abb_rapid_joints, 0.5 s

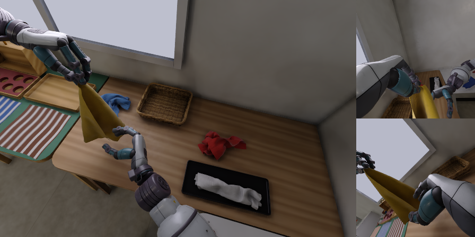R joints 71 41 -66 120 24 -20 114, 622 130 190, -11 97 -20, 99 11 -1, 45, tips 21 25 153, 30 91 155, 6 91 154. L joints 98 69 -54 105 134 -56 -27, 668 225 406, -7 -58 -81, -52 72 -47, 0, tips 22 -48 154, 31 -66 156, 6 -63 155. Torso joints 410. Base. Camera 440 -192 777, 54 22 -81, 46 -89 7
T_ROB_R: MoveAbsJ [71.3,41.2,-65.7,120.1,24.5,-19.8,113.8], vmax, fine, tool0;
T_ROB_R: g_MoveTo 45.2;
T_ROB_R: Set_thumb [21.3,25.1,152.8];
T_ROB_R: Set_index [30.0,90.6,154.7];
T_ROB_R: Set_middle [5.9,90.8,154.3];
T_ROB_L: MoveAbsJ [98.0,69.1,-54.2,105.4,134.2,-55.5,-27.1], vmax, fine, tool0;
T_ROB_L: g_MoveTo 0.0;
T_ROB_L: Set_thumb [21.6,-48.3,154.1];
T_ROB_L: Set_index [31.1,-65.5,155.5];
T_ROB_L: Set_middle [5.8,-63.2,155.0];
Set_torso [409.5];
Set_base [0.0,0.0,0.0];

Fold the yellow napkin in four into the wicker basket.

T_ROB_R: MoveAbsJ [68.9,35.5,-64.6,118.6,21.3,-23.1,113.1], vmax, fine, tool0;
T_ROB_R: g_MoveTo 45.3;
T_ROB_R: Set_thumb [21.4,24.9,152.8];
T_ROB_R: Set_index [29.9,90.6,154.7];
T_ROB_R: Set_middle [5.8,90.7,154.3];
T_ROB_L: MoveAbsJ [97.9,69.1,-54.2,105.5,134.2,-55.4,-27.1], vmax, fine, tool0;
T_ROB_L: Set_thumb [23.4,-66.4,148.1];
T_ROB_L: Set_index [29.7,-53.0,150.7];
T_ROB_L: Set_middle [6.2,-58.2,152.4];
